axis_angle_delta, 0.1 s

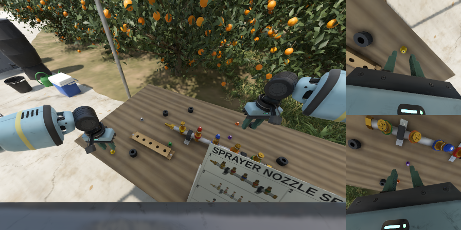R 471 -340 167, 0 0 -100, 0 100 0, 34. L 429 314 55, 0 1 -100, 1 100 1, 34. Base. Camera 150 0 572, 69 0 -72, 0 -100 0

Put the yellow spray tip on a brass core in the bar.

left position: 0.0 0.0 -0.4
base: 0.0 0.0 0.0
